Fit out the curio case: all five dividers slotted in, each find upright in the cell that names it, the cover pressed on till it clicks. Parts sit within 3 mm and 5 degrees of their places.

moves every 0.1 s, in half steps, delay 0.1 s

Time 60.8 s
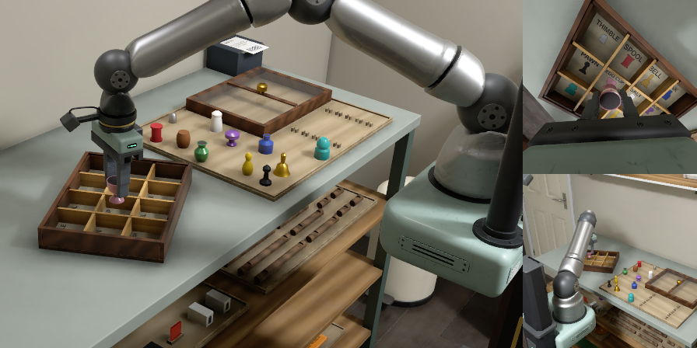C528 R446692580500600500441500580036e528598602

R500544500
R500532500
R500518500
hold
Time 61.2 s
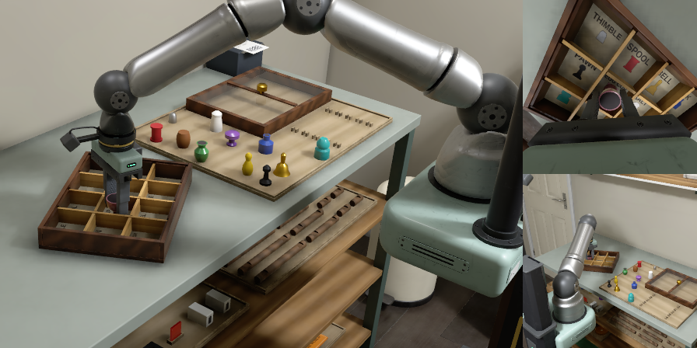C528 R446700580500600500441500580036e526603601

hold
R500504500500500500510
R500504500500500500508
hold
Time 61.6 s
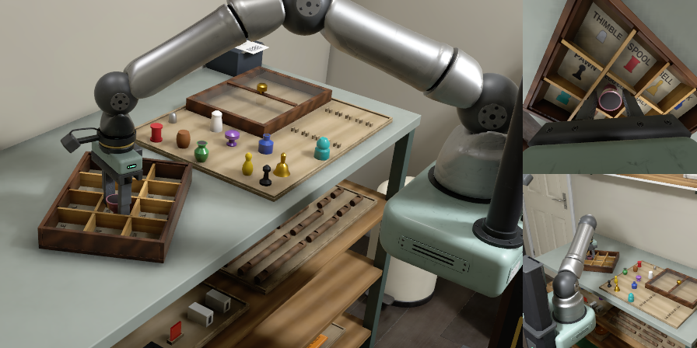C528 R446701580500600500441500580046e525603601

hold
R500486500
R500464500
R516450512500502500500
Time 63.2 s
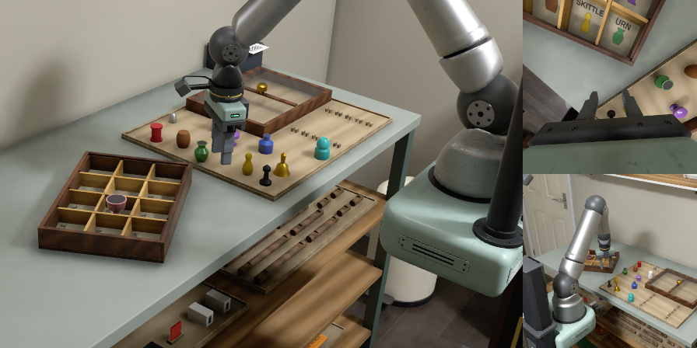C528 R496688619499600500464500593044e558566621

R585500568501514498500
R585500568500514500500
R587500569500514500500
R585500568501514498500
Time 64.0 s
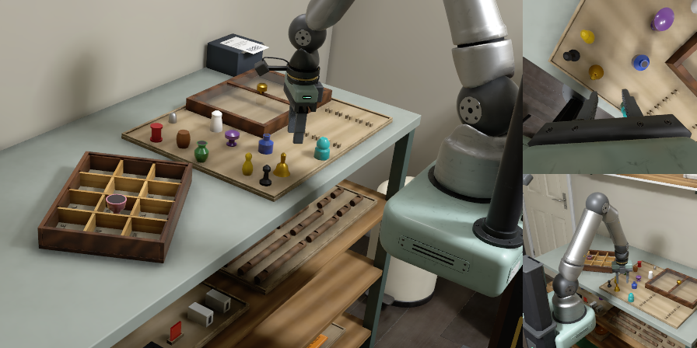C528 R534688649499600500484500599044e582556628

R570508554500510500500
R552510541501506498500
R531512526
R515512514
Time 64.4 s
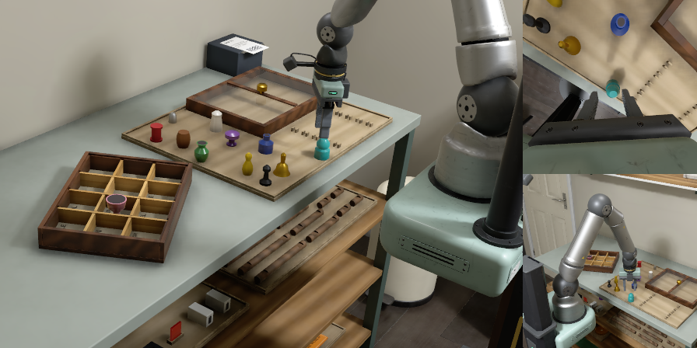C528 R548690659500600500490500599044e589555632

R507506504
R502502501
hold
hold
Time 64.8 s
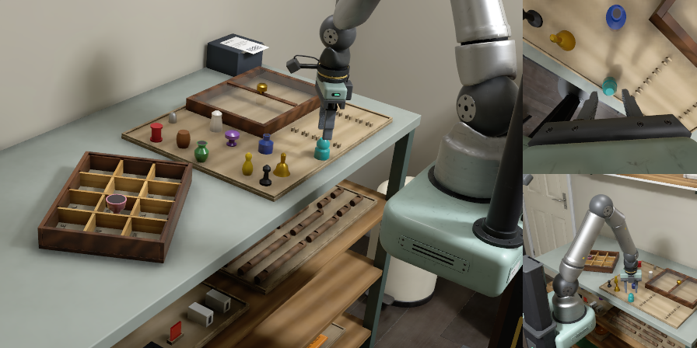C528 R549691661500600500490500599044e589556634

R498516499
R500532500
R500544500
R501546498
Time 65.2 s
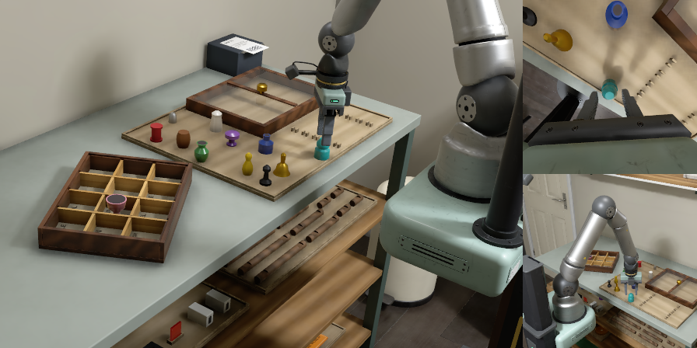C528 R549696661500600500490500599044e587558636

R500538500
R500526500
R500512500
hold
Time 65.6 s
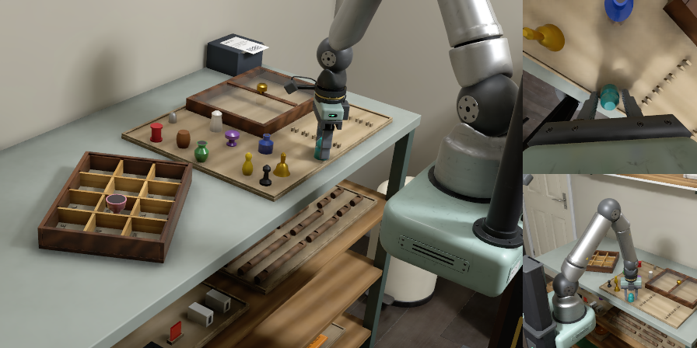C528 R549704660500600500490500599044e582563640

hold
R500500500500500500460
R500500500500500500460
R500500500500500500466
hold
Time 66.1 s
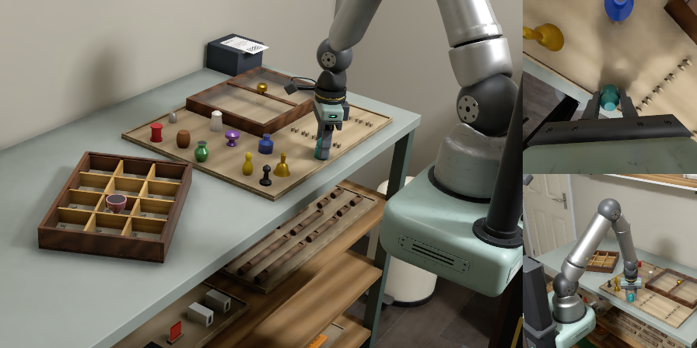C528 R549704661500600500490500599033e581563641

R500496500
R500478500
R498458496
R485436482500498500500
R468428464500494500500
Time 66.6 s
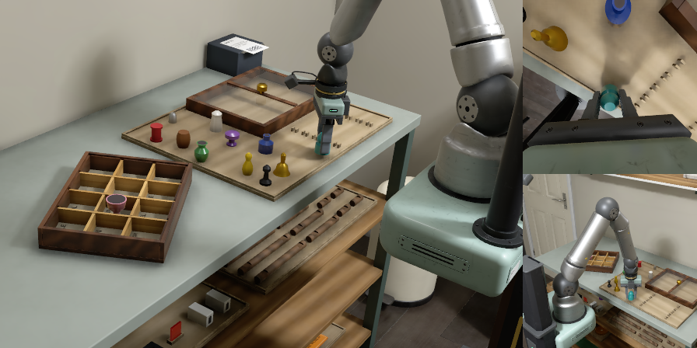C528 R549699660500600500490500599033e584560638

R451444445500490500500
R439468431498488499500
R431486424498488499500
R431494421499488502500
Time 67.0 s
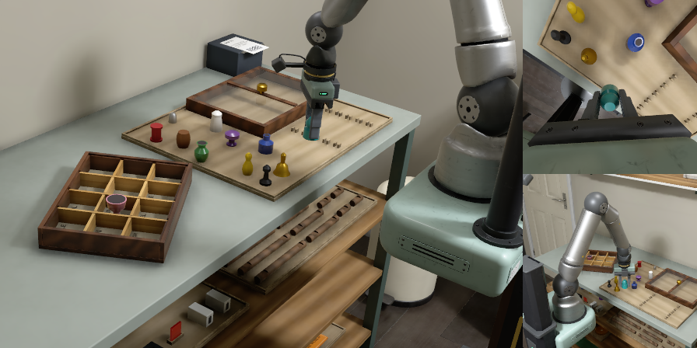C528 R539687649501600500483500599033e586554627

R431500421499488502500
R431500421500488500500
R431500421500488500500e459514487
R431500421500488500500
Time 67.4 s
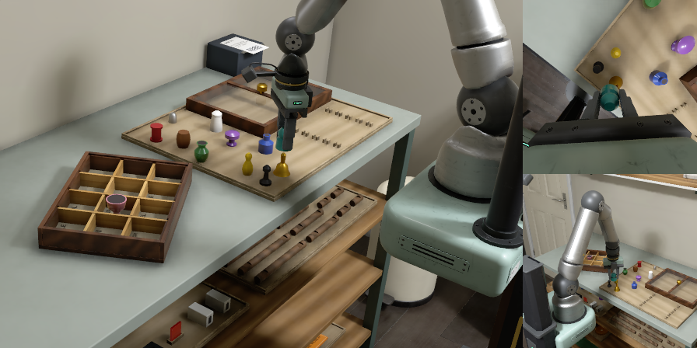C528 R523686632500600500474500597033e577555622

R431500421499486502500
R431500421499486502500
R431500421500488500500
R431500421500488500500
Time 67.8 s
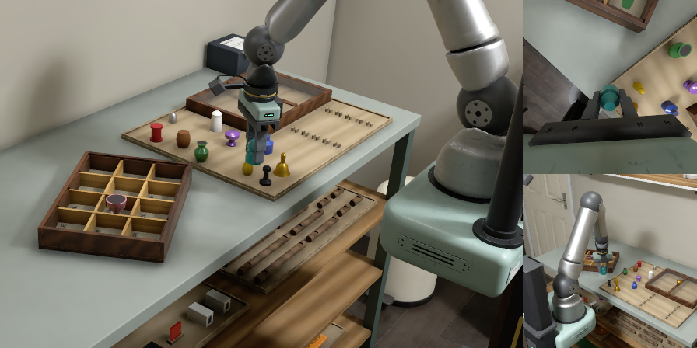C528 R508686614500600500464500593033e567559618

R431500421499488502500
R432500422499488502500
R432500422500488500500
R431500421500488500500
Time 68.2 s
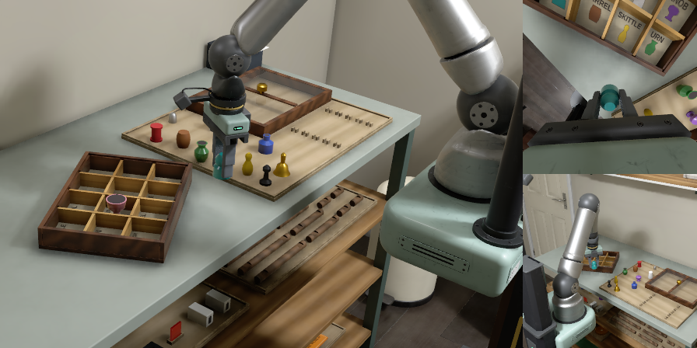C528 R493686596500600500456500590033e556565612

R431500421500488500500
R431500421499488502500
R431500421499488502500
R433502425500488500500
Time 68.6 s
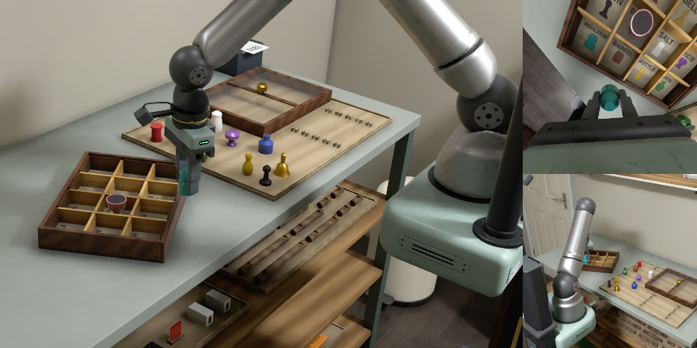C528 R477686579500600500448500585033e545574605

R441508434502490501500
R453514446501494503500
R471516464
R484516481
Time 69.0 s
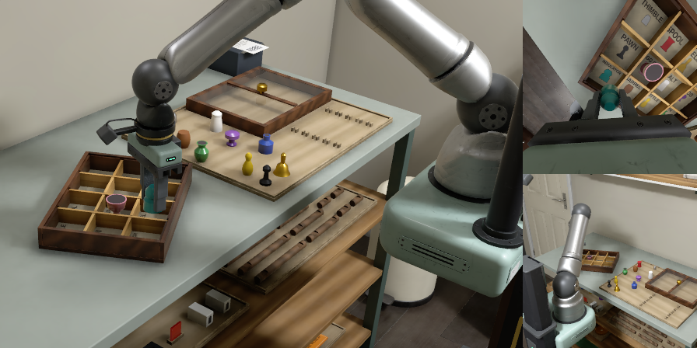C528 R465687565501600501442500581033e535584597

R492510493
hold
hold
hold
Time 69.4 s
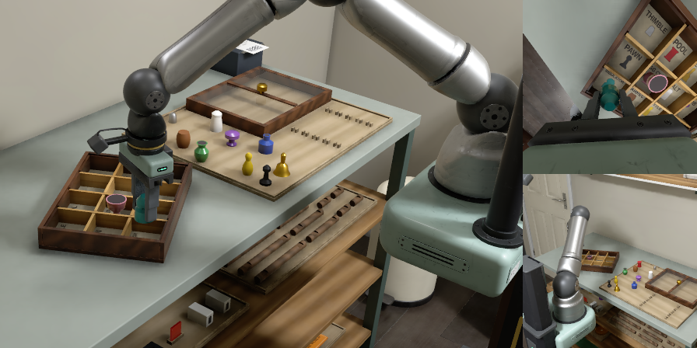C528 R462690561500600500442500581033e533587595

R500518500
R500540500
R500550500
R500550500
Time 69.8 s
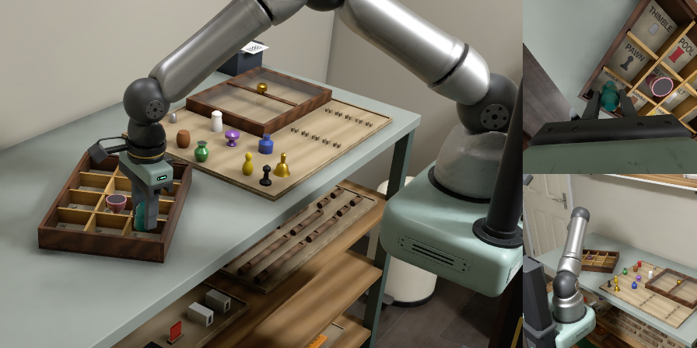C528 R462696562500600500442500581033e532589594

R501538498
R501524498
R500510500
hold
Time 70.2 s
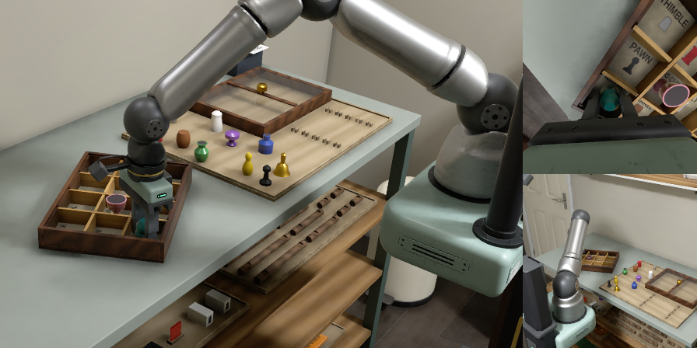C528 R462703561500600500442500581033e529594594

hold
R499502502500500500511
hold
hold
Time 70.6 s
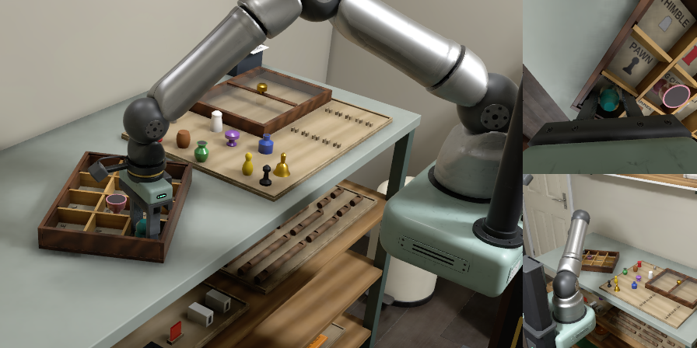C528 R462703561500600500442500581044e529594594

hold
R500488500
R500466500
R507444511
R518430532500502500500e533450531
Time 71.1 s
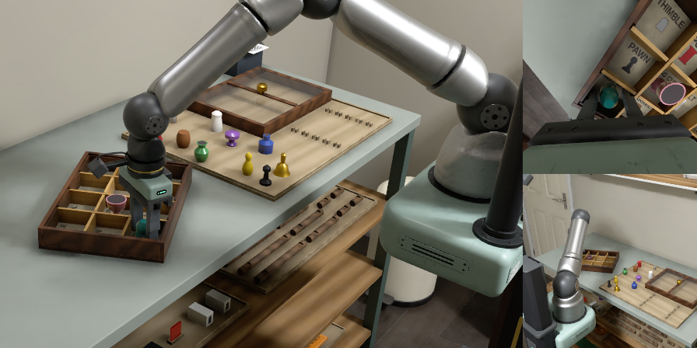C528 R462700562500600500442500581044e530592594

R532440559500506500500
R543466580499512502500
R550488591497514501500
R552496596497514501500
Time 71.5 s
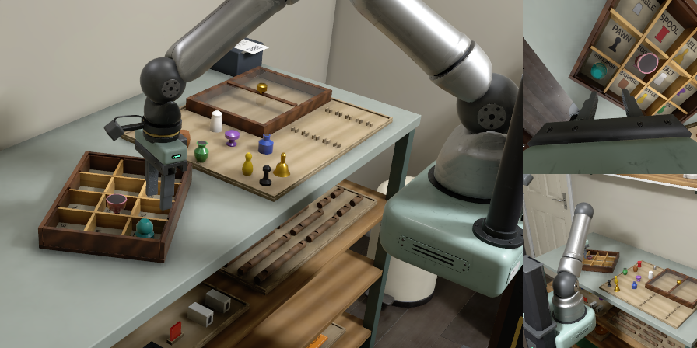C528 R468688573499600500446499584044e539580602

R552500596499516502500
R553500595499516502500
R553500597499516502500
R552500599499516502500
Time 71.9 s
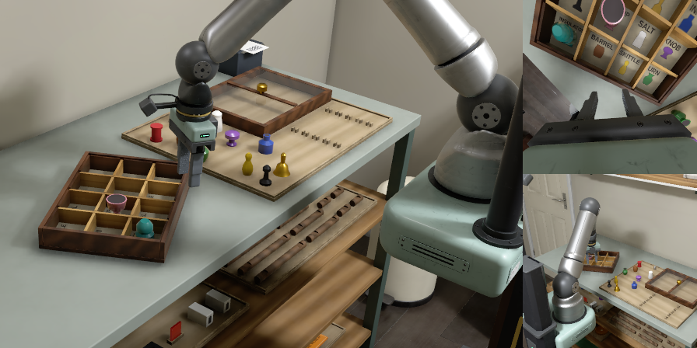C528 R480688595497600499456500590044e549571613

R552500596499516502500
R552500596499514502500
R552500596499514502500
R552500596499516502500
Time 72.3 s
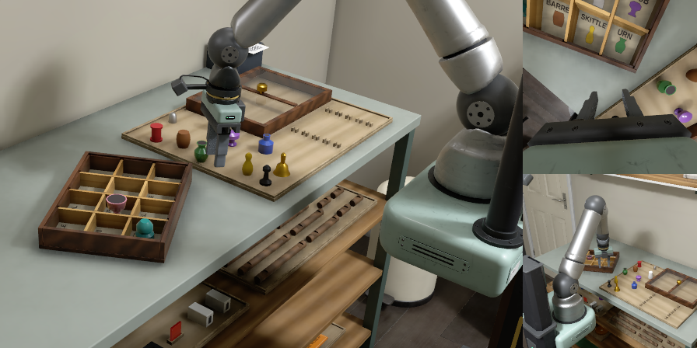C528 R492688616495600498467500594044e559566622

R552500596501516503500
R553500597501516503500
R553500597499516502500
R552500596499514502500
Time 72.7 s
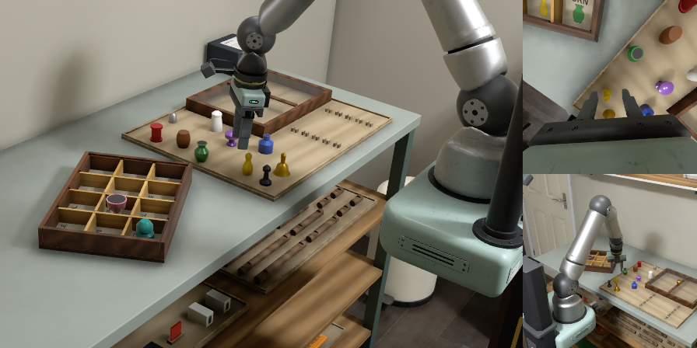C528 R504688638493600499479500598044e569563630

R549504590499512502500
R542508577501510503500
R532512559502508501500
R520514537
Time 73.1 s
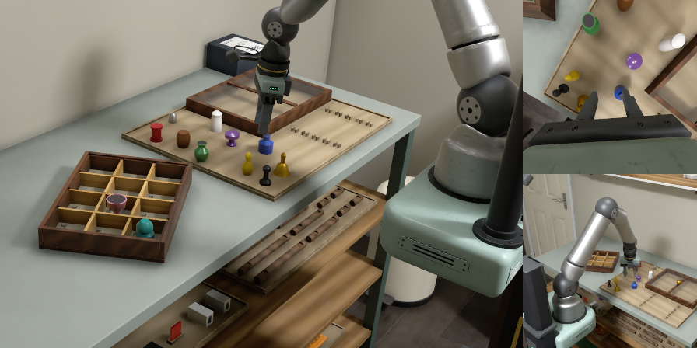C528 R514689658491600499488500599044e577563638

R509512520
R503506507
hold
hold
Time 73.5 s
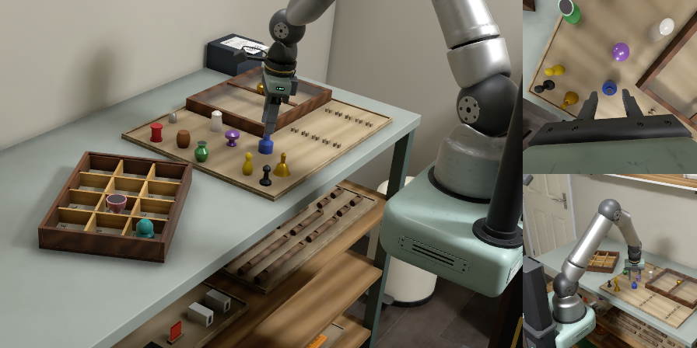C528 R517691663491600499490500600044e577564640

R500516500
R500534500
R500544500
R501546498
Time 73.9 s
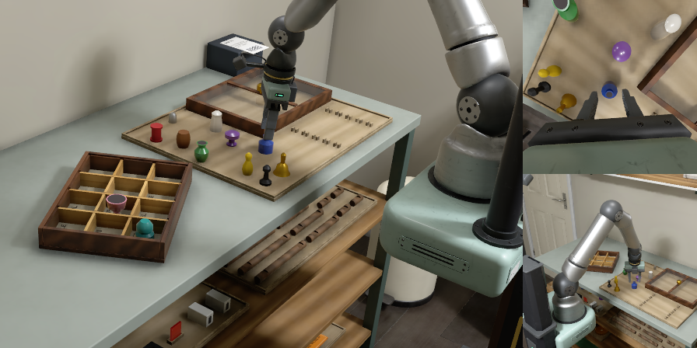C528 R517696663491600499490500599044e575566642

R500538500
R500526500
R500512500
hold
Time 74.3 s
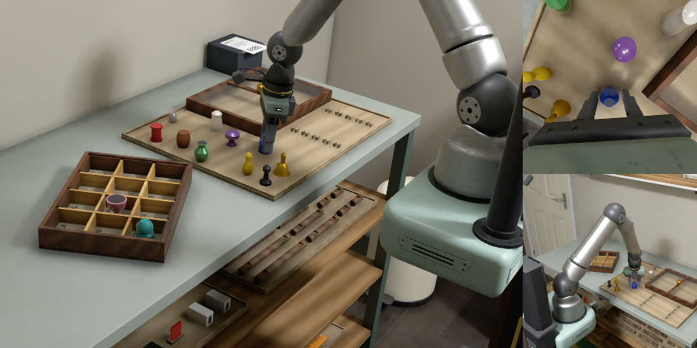C528 R517703663491600499490500600044e571571644

hold
hold
R500500500500500500460
R500500500500500500460
R500500500500500500461
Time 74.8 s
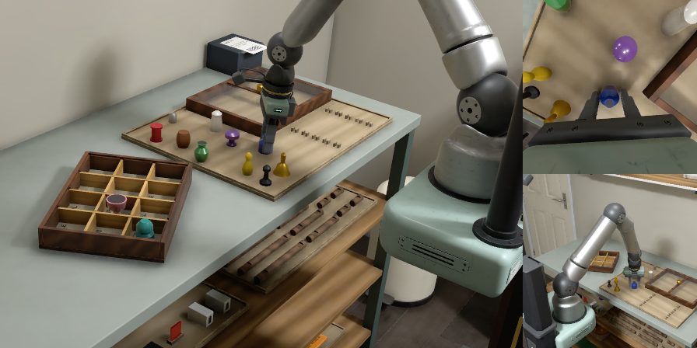C528 R517704663491600499490500600033e571571644

hold
R500488500
R500468500e524484498
R490446494e528476489
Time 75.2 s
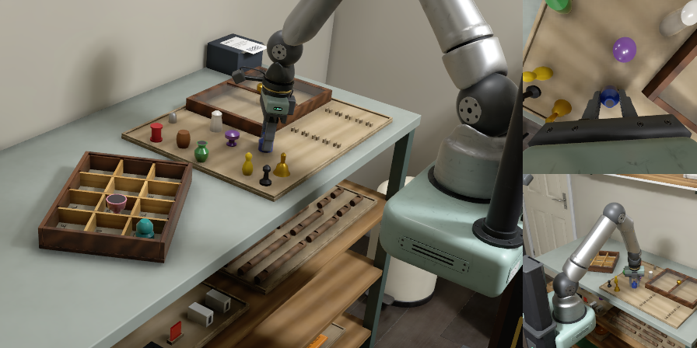C528 R517702663491600499490500599032e571570644

R472430485498502499500e518470471
R448434471498504499500e497478466
R426454460500506500500
R413476455500506500500
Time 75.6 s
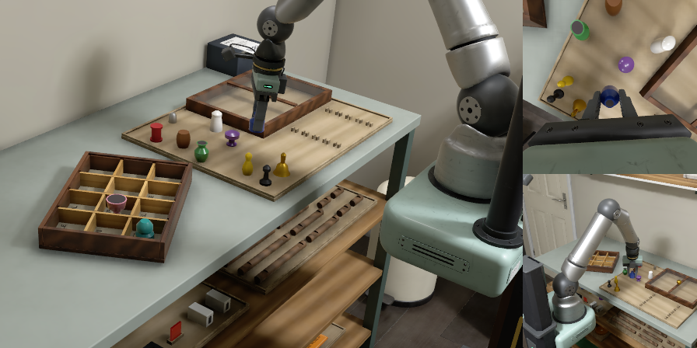C528 R509688658491600499492500600032e575565639

R409492450500504500500
R409498450500504500500
R409500450500506500500
R409500450499506502500
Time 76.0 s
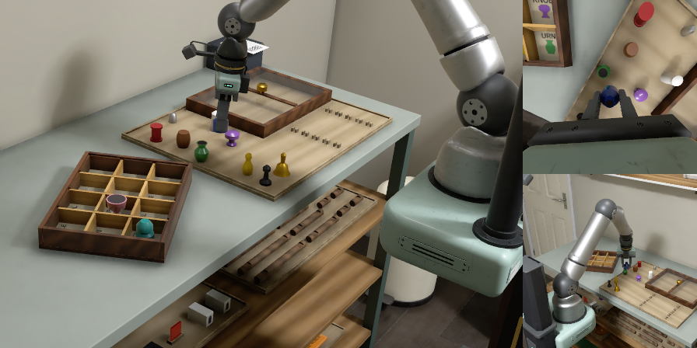C528 R489686647492600499496500600032e563569634

R409500450499506502500
R409500450500506500500
R409500450502506501500
R409500450502504501500
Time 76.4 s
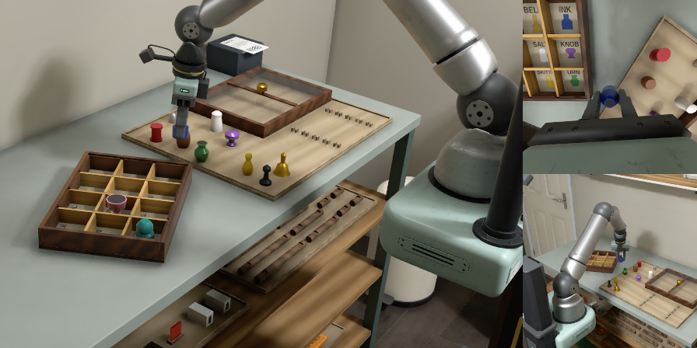C528 R468686636492600499501501600032e550577628

R409500453500504500500
R409502453500506500500
R411502451499506502500
R417506452501504503500
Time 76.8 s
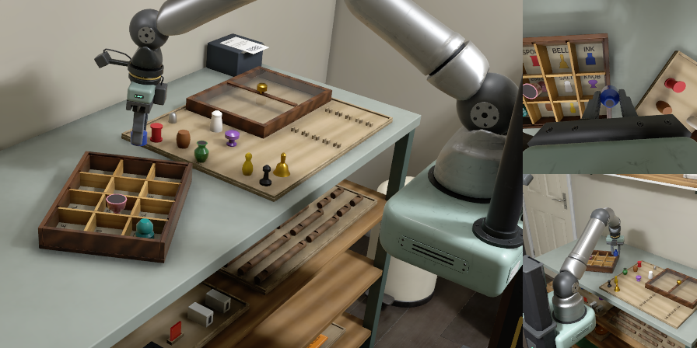C528 R448686625492600500505501600032e537589621

R429512462502504501500
R449514472
R468516483
R484514492499500502500
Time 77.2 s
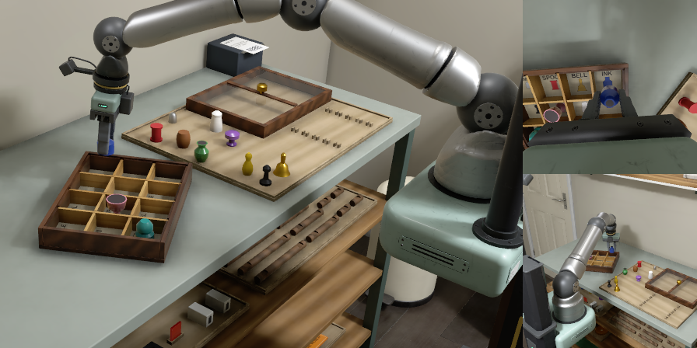C528 R434689618492600500507500600032e527605614

hold
hold
hold
R500520500
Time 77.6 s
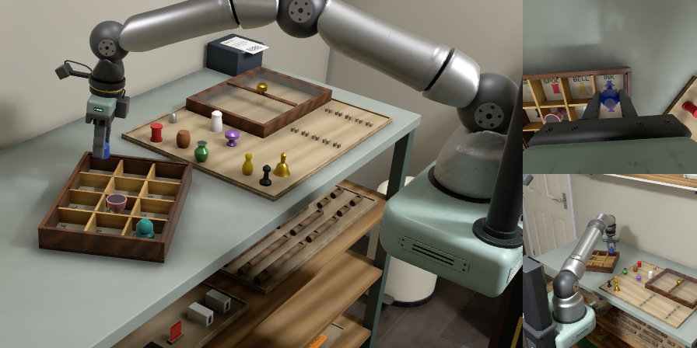C528 R433690617491600500507501600032e525608613

R501540498
R501552498
R500548500
R500540500
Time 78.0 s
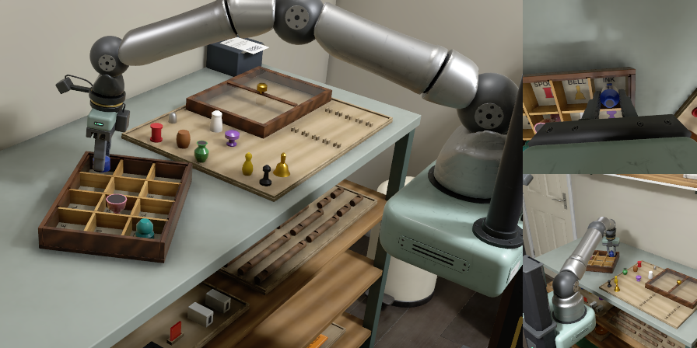C528 R433699617492600500507501600032e524611613

R500524500
R500510500
R500504500
hold
